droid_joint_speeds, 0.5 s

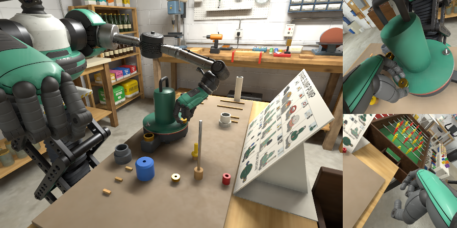R joints 86 73 -62 100 78 -75 22, 536 -360 1124, 0 1 -100, 100 7 0, 14, tips 18 26 107, 17 68 108, 7 43 74, -10 41 66, -22 39 60. L joints 85 17 -95 37 126 -102 -110, 514 137 912, -17 4 -98, 67 73 -8, 20, tips 17 -26 125, 24 -63 125, 6 -60 125, -10 -40 59, -22 -40 54. Torso joints 291. Base. Camera 753 -484 1254, -38 82 -43, 91 41 -3

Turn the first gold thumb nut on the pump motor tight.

[0.00, 0.00, 0.00, 0.00, 0.00, 0.00, 0.00, 0.85, 0.000, 0.000, 0.000, 0.000, 0.000, 0.000, 0.000, 0.000, 0.000, 0.000, 0.000, 0.000, 0.000, 0.000, 0.000, -0.02, 0.12, 0.04, 0.16, 0.03, 0.12, 0.18, 0.73, 0.000, 0.007, -0.001, 0.000, -0.003, 0.000, 0.000, -0.010, 0.000, 0.000, -0.001, 0.004, -0.001, 0.000, 0.002, 0.000, 0.000, 0.000, 0.000]
